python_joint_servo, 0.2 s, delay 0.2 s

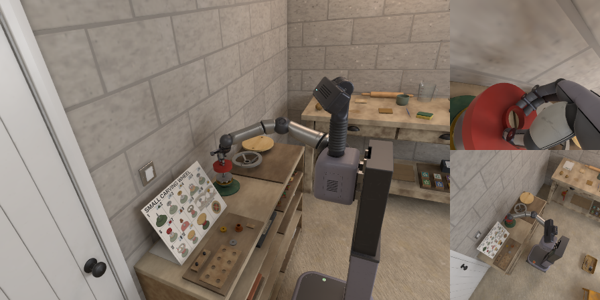R joints 112 11 55 58 -94 -74 90, 663 -101 180, 0 -1 -100, 71 -70 1, 29, tips 13 18 105, 20 59 105, 5 59 105, -9 36 47. Torso joints 783. Base. Camera -53 1057 976, 45 -76 -47, -88 -46 -11
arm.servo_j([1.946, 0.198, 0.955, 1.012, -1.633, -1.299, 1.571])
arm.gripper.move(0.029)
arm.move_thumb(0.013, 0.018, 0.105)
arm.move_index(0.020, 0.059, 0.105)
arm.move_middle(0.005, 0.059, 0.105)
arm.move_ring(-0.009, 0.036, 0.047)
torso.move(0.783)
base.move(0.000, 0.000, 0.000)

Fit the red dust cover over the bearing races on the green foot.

arm.servo_j([1.927, 0.220, 0.928, 1.063, -1.665, -1.240, 1.638])
arm.gripper.move(0.013)
arm.move_thumb(0.014, 0.039, 0.099)
arm.move_index(0.018, 0.049, 0.102)
arm.move_middle(0.005, 0.049, 0.102)
